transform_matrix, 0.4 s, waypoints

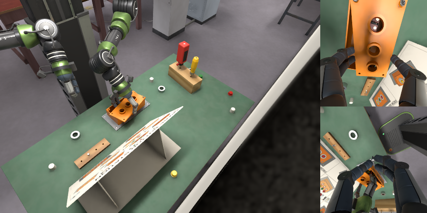R 200 -163 1014, 13 0 -99, -90 41 -12, 3, tips 0 -10 145, 12 10 146, -12 9 145. L 343 -25 918, 9 -1 -100, 97 23 9, 79, tips 0 48 145, 12 -49 147, -12 -49 147. Base. Camera 778 -320 1604, -38 48 -79, 73 68 6
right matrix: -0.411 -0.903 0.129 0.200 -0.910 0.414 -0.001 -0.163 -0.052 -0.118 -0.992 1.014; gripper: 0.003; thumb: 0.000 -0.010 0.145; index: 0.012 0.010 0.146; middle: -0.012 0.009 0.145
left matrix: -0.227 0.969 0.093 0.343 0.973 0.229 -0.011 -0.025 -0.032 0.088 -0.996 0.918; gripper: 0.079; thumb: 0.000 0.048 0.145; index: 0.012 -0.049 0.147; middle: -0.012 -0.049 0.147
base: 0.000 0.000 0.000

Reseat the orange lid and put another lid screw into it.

right gripper: 0.000; thumb: 0.000 -0.009 0.144; index: 0.012 0.007 0.145
left matrix: -0.228 0.973 0.025 0.341 0.974 0.228 0.000 -0.027 -0.005 0.024 -1.000 0.920; gripper: 0.065; thumb: 0.000 0.036 0.145; index: 0.012 -0.038 0.147; middle: -0.012 -0.038 0.147
